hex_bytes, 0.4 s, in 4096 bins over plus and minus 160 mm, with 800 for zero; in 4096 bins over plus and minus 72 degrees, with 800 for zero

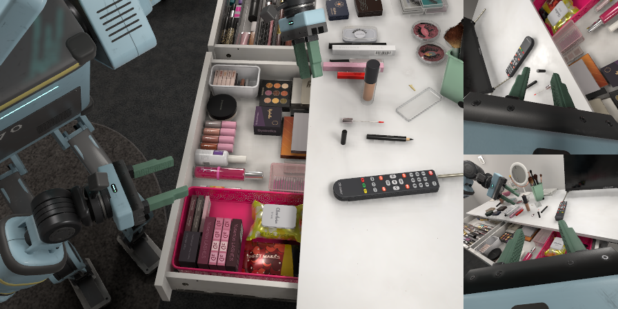R -174 790 522, 89 16 42, 43 0 -90, 60. L 92 830 794, 14 71 -68, -44 67 60, 38. Camera 1748, -7 81 58, 100 9 0

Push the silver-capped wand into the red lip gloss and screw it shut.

8007FF8008008008007367FF8058038047F7D54A80
